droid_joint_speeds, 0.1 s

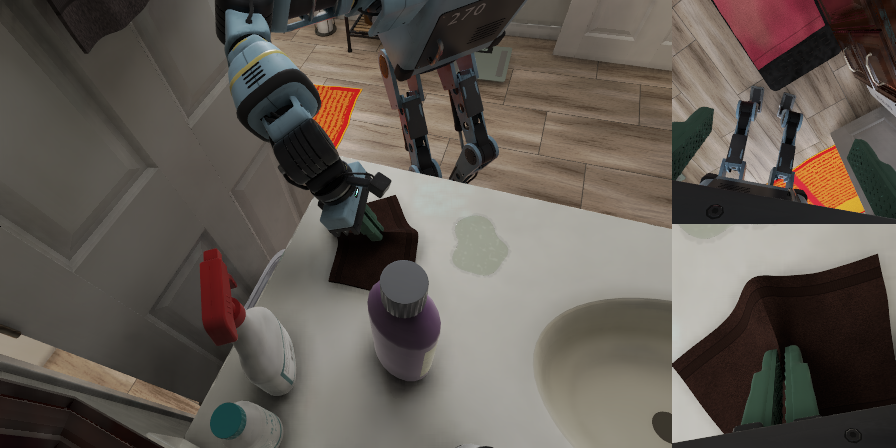R joints -15 111 30 84 129 -62 -58, 531 -491 41, 25 34 -91, 82 -57 1, 5. L joints 148 11 -80 89 121 -105 85, 401 -1 265, 0 0 -100, 0 -100 0, 110. Torso joints 395. Camera 870 -619 620, -55 10 -83, 37 92 -13

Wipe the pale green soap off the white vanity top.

[0.12, 0.07, 0.01, 0.24, -0.06, 0.05, 0.30, 0.95, 0.00, 0.00, 0.00, 0.00, 0.00, 0.00, 0.01, 0.00, 0.000]
